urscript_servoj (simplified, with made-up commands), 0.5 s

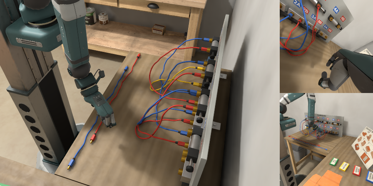R joints 35 51 136 -46 -4, 394 -219 118, 0 -6 -100, 85 -52 3, 12, tips 17 28 107, 17 66 107, 6 43 75. Torso joints 862. Base. Camera 694 -741 874, -21 67 -71, 95 30 0
servoj([0.6107, 0.8917, 2.3780, -0.8101, -0.0754])
rq_move(224)
set_thumb([0.017, 0.028, 0.107])
set_index([0.017, 0.066, 0.107])
set_middle([0.006, 0.043, 0.075])
set_torso([0.862])
set_base([0.000, 0.000, 0.0000])

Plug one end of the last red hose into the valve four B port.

servoj([0.6462, 1.0016, 2.4690, -1.0943, -0.4761])
rq_move(223)
set_thumb([0.017, 0.027, 0.107])
set_base([0.000, 0.000, 0.0001])
